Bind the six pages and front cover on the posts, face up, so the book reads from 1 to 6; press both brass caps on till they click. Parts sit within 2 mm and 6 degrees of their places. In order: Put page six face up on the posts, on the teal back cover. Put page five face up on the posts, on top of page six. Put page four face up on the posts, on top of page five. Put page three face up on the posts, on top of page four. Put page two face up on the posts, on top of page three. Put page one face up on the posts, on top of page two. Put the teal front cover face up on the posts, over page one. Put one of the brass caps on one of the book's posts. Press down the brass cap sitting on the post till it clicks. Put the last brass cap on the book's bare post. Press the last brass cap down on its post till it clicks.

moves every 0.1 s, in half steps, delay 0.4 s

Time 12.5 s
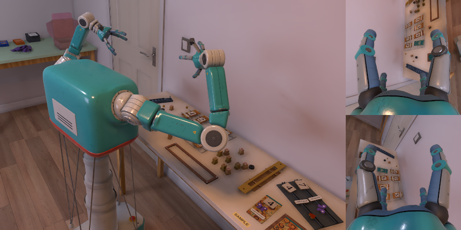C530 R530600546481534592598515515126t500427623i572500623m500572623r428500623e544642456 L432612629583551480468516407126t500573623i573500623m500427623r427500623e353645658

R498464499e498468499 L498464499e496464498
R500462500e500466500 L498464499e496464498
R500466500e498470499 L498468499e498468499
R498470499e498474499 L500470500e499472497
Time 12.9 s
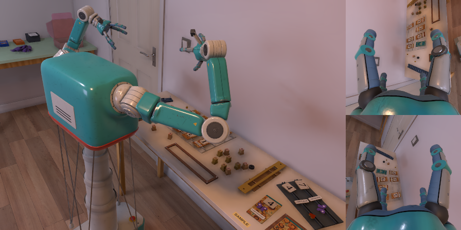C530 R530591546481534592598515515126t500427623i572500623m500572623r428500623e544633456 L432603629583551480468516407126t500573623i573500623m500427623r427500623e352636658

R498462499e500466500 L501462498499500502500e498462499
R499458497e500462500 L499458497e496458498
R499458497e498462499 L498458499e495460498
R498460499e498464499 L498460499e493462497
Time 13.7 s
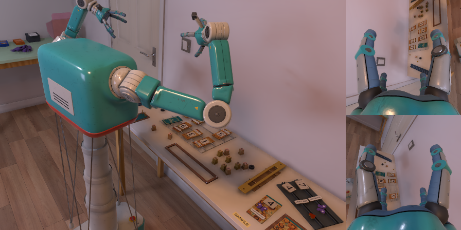C530 R530575546481534592598515515126t500427623i572500623m500572623r428500623e543618456 L433587629583552480468515407126t500573623i573500623m500427623r427500623e351620657

L498494499
hold
hold
hold
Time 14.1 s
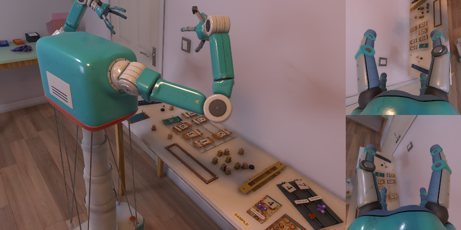C530 R530571546481534592598515515126t500427623i572500623m500572623r428500623e543612456 L433583629583552480468515407126t500573623i573500623m500427623r427500623e350614656

B495500497
B483500490
B470500481
B458500474
L493494492 B448500466
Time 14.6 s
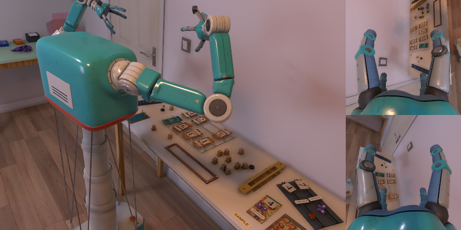C530 R530571546481534592598515515126t500427623i572500623m500572623r428500623e543612456 L433583629583552480468515407126t500573623i573500623m500427623r427500623e349613656

R496496494 L497496497 B445500462
B443500458
B447500458
B456499462
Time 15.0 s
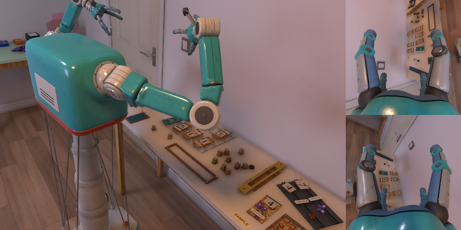C530 R519571530485534593598515510126t500427623i572500623m500572623r428500623e531612442 L426583617582552476463515408126t500573623i573500623m500427623r427500623e345613650

B466498466
B481499473
B494499478
B500500484
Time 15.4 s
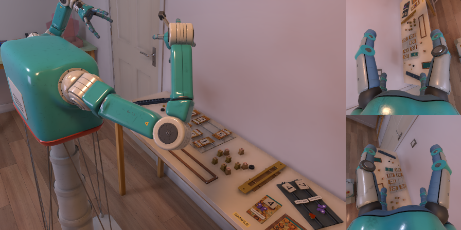C530 R503570507492534594599515503126t500427623i572500623m500572623r428500623e506612417 L417582601580552470456515411126t500573623i573500623m500427623r427500623e338613640

R502500505 L501498503 B503500482
R494496499 B506499475
L495496496 B509498469
B511497463
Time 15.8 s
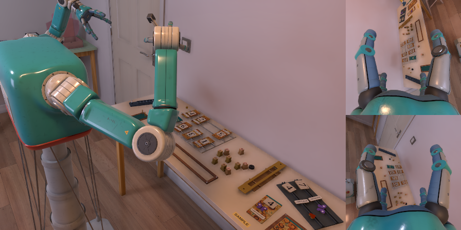C530 R497571494499534594599515496126t500427623i572500623m500572623r428500623e493612404 L417583593578552465451515414126t500573623i573500623m500427623r427500623e340613636

B512497456
B513496448
R496496498 B515494445
L501498498 B517492442
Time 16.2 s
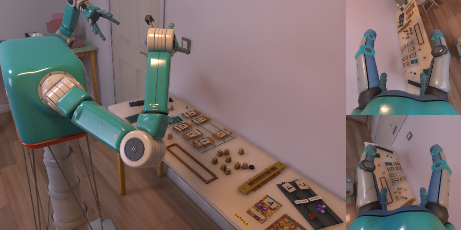C530 R497570486506534594598515488126t500427623i572500623m500572623r428500623e487612397 L425582592575552459444515418126t500573623i573500623m500427623r427500623e353613641

B518492439
R500498500 B518491436
L497496501 B519488437
B521486439
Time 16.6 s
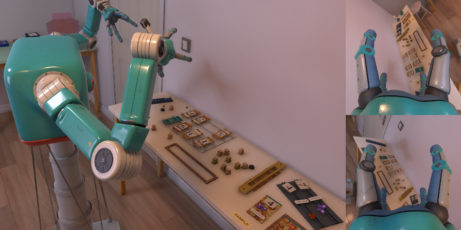C530 R498570468525534591594515469126t500427623i572500623m500572623r428500623e472612384 L449583586565552445429515431126t500573623i573500623m500427623r427500623e383613648

B522484440
B522484439
B522482441
B521480445
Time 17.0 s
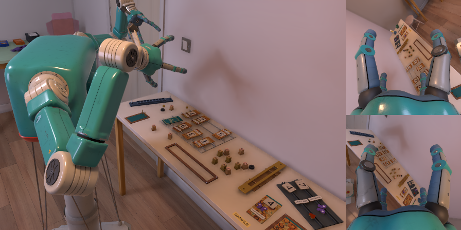C530 R494570446546534582584515447126t500427623i572500623m500572623r428500623e449612371 L475583572550552430415515450126t500573623i573500623m500427623r427500623e425613648

B520478448
B519477451
B517475458
R500498500 B515473466
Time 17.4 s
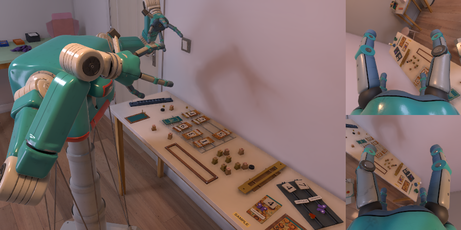C530 R486570426564534569569515429126t500427623i572500623m500572623r428500623e424612364 L497583554532552421405515472126t500573623i573500623m500427623r427500623e467613639

B513472472
L498498499 B511471479
B508470488
B506468497
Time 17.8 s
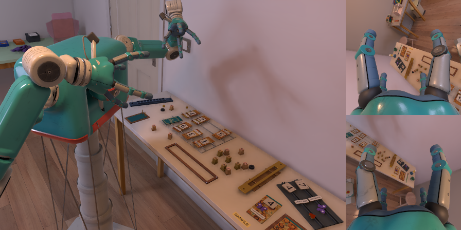C530 R478571413575534557555515418126t500427623i572500623m500572623r428500623e403612362 L512583536517552416402515489126t500573623i573500623m500427623r427500623e502613623

R498496504 B503468504
L497496503 B500467513
hold
hold
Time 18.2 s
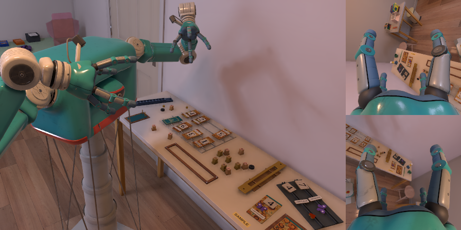C530 R472571403582534546544515411126t500427623i572500623m500572623r428500623e391612364 L521583521506552415401515502126t500573623i573500623m500427623r427500623e521613610

hold
hold
hold
hold
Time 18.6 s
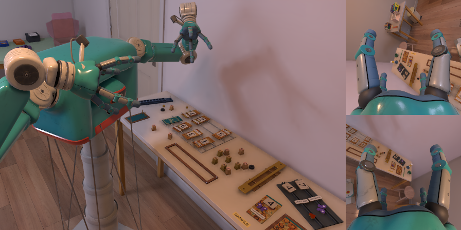C530 R474571404581534547545515412126t500427623i572500623m500572623r428500623e393612363 L522583522507552415401515501126t500573623i573500623m500427623r427500623e522613610

L497498501
hold
hold
B500500500
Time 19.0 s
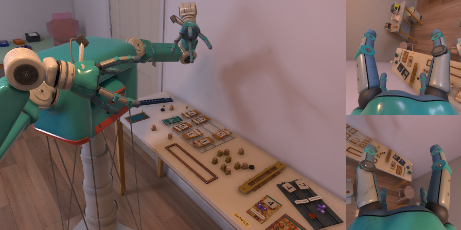C530 R474571404581534547545515412126t500427623i572500623m500572623r428500623e393612363 L522583522507552415401515501126t500573623i573500623m500427623r427500623e522613610

L497498501499500502500
L496498498498500505500
R494498499 L489496495495500511500
L478492494494502517500e499502502
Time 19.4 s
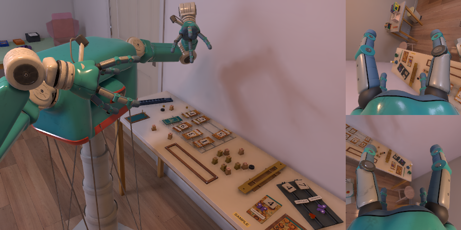C530 R474571404581534547545515412126t500427623i572500623m500572623r428500623e393612363 L521583522507552415401515501126t500573623i573500623m500427623r427500623e522613610

R495496502 L477492494493502525500e496500505
L479492493489500533500e492506507
L476488491486500540500e492512507
R499498502 L468484492487502547500e493510506
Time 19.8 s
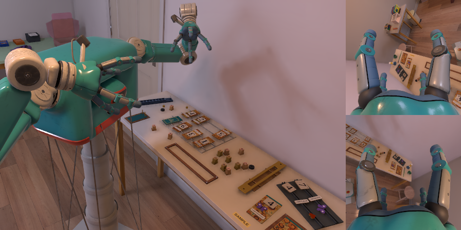C530 R474571404581534548545515412126t500427623i572500623m500572623r428500623e393612363 L520582521504550414400509501126t500573623i573500623m500427623r427500623e522613610

L465480495486502555500e490512507
R499498502 L466474498486502564500e489516510
L468470498488502569500e489514510
L471464500487504576500e486514511
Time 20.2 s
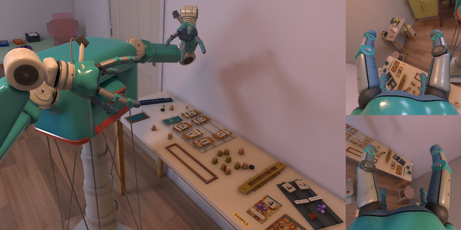C530 R474571404581534547545515412126t500427623i572500623m500572623r428500623e393612363 L516581520493544410401486501126t500573623i573500623m500427623r427500623e520615611

L472458503488506585500e486518511
L481454507491508592500e486520511
L491450509492510600500e483518512
L503444512493512607500
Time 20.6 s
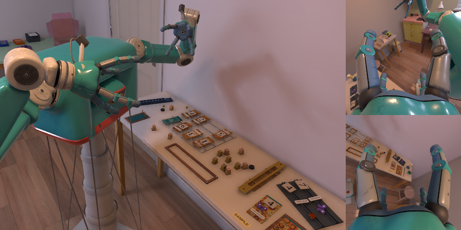C530 R474571404581534547545515412126t500427623i572500623m500572623r428500623e393612363 L507574518472523407423437507126t500573623i573500623m500427623r427500623e518617613

L516444518493514611500
L532446521494518618500
L546452523493522620500
L565460526492526624500
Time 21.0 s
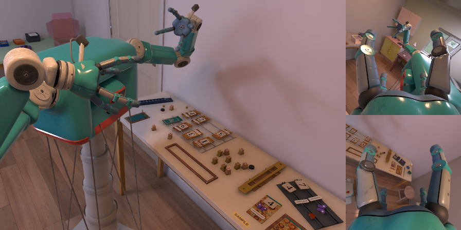C530 R474571404581534547545515412126t500427623i572500623m500572623r428500623e393612363 L503563520461491408486402516126t500573623i573500623m500427623r427500623e515621616

L580472528490528627500
L590488528487530630500
L601506529483530633500
L608528528479530631500
